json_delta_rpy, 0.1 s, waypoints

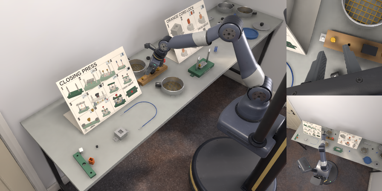R 624 233 102, 37 22 -90, 52 -85 1, 34. Base. Camera -167 1090 1060, 49 -51 -71, -72 -70 0

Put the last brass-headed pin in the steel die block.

{"arm": {"position": {"x": 17.8, "y": 12.1, "z": -7.9}, "rotation": {"roll": 0.0, "pitch": -0.1, "yaw": -3.8}}, "base": {"forward": 0.5, "left": 0.7, "turn_left": 0.0}}
